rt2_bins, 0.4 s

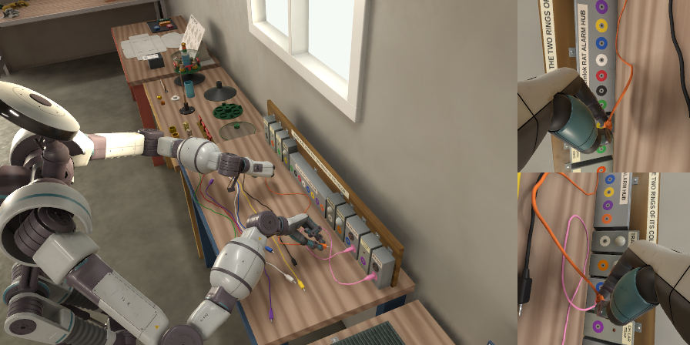R 866 -280 84, 58 -52 -63, 68 73 2, 0, tips 20 44 153, 24 71 155, 9 56 78. L 847 200 75, 37 69 -63, -89 46 -2, 0, tips 21 -44 153, 24 -72 156, 9 -56 79. Base. Camera 375 -1187 1194, 24 76 -61, 93 -35 -7

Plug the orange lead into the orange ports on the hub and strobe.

0 133 149 128 128 127 169 255 128 128 128 128 128 128 128 128 128 135 63 128 129 128 70 255 128 128 128 128 128 128 128 128 128 128 128 128
